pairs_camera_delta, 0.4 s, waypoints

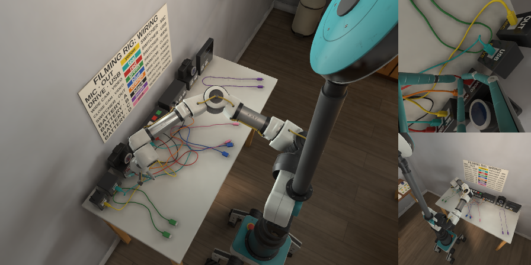R -316 192 1433, -38 34 86, -83 -53 -16, 19, tips 0 -29 167, 5 -6 197, -8 -8 197. Base. Camera 1367, 0 -53 -85

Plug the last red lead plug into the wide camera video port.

position x=+11 y=+5 z=+3 rotation rx=+0.3 ry=-0.6 rz=+0.6 grip=+1 thumb thumb_x=+0 thumb_y=+0 thumb_z=+0 index index_x=-11 index_y=+15 index_z=-1 middle middle_x=+11 middle_y=+18 middle_z=+0 | base forward=+0 left=+0 turn_left=+0.0
